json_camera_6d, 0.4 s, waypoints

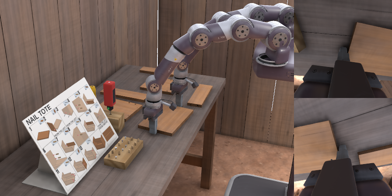R 161 36 2029, 0 91 42, 46 -37 81, 0. L 27 145 1793, 0 91 42, 46 -37 81, 0. Base. Camera 1663, 0 -91 -42
{"right": {"position": [0.161, 0.036, 2.029], "rotation": [-0.890, -0.193, 0.412, 0.455, -0.371, 0.809], "gripper": 0.000}, "left": {"position": [0.027, 0.145, 1.793], "rotation": [-0.888, -0.197, 0.414, 0.459, -0.374, 0.806], "gripper": 0.000}, "base": [0.000, 0.000, 0.000]}

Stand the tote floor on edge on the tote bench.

{"right": {"position": [0.155, 0.043, 2.021], "rotation": [-0.890, -0.196, 0.411, 0.455, -0.368, 0.811], "gripper": 0.000}, "left": {"position": [0.032, 0.143, 1.805], "rotation": [-0.888, -0.199, 0.414, 0.459, -0.373, 0.806], "gripper": 0.000}, "base": [0.000, 0.000, 0.000]}
